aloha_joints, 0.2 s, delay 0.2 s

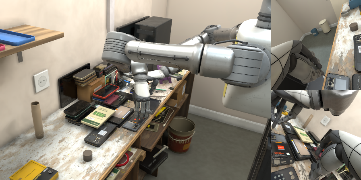R joints 45 65 -65 122 -157 26 -129, 529 -111 87, 29 30 -91, 64 64 42, 12, tips 16 31 122, 18 71 124, 7 47 80, -11 44 71. L joints 87 23 -105 82 -72 100 21, 467 80 85, -3 12 -99, 62 -78 -12, 0, tips 17 -43 133, 26 -59 136, 6 -60 136, -11 -72 132. Torso joints 710. Camera 80 967 710, 37 -81 -46, -90 -44 5
[1.524, 0.404, -1.828, 1.425, -1.264, 1.743, 0.362, 0.00, 0.017, -0.043, 0.133, 0.026, -0.059, 0.136, 0.006, -0.060, 0.136, -0.011, -0.072, 0.132, 0.779, 1.134, -1.130, 2.121, -2.737, 0.456, -2.257, 0.12, 0.016, 0.031, 0.122, 0.018, 0.071, 0.124, 0.007, 0.047, 0.080, -0.011, 0.044, 0.071, 0.710]

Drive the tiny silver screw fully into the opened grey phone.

[1.402, 0.543, -1.744, 1.341, -1.001, 1.621, 0.767, 0.00, 0.020, -0.056, 0.129, 0.023, -0.048, 0.131, 0.006, -0.057, 0.134, -0.011, -0.072, 0.131, 0.778, 1.135, -1.129, 2.121, -2.738, 0.455, -2.256, 0.11, 0.017, 0.031, 0.122, 0.018, 0.070, 0.124, 0.007, 0.047, 0.080, -0.010, 0.044, 0.071, 0.710]
